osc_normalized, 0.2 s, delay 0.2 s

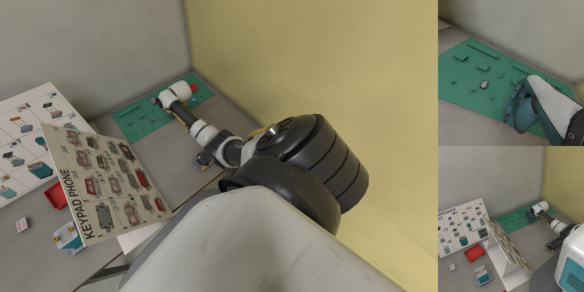R 599 -327 14, 5 22 -98, 97 -26 -1, 6, tips 17 32 106, 18 62 108, 6 43 74, -10 41 66, -21 40 59. Base. Head -50 60. Camera 35 -55 684, 32 -38 -87, -76 -64 0

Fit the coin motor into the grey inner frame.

[0.003, 0.000, -0.003, 0.000, 0.000, 0.000, 0.87, 0.000, 0.000, 0.000, 0.000, 0.000, 0.000, 0.000, 0.000, 0.000, 0.000, 0.000, 0.000, 0.000, 0.000, 0.000, 0.000, 0.000, 0.000, 0.000, 0.000]
